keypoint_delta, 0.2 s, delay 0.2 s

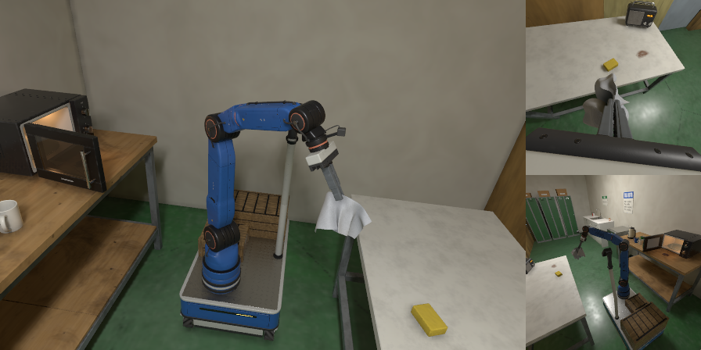R 285 566 921, 46 84 -27, -52 1 -85, 3. Camera 1691, 3 48 88, 100 -7 0

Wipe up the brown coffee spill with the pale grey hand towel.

R405478468493500480479500479
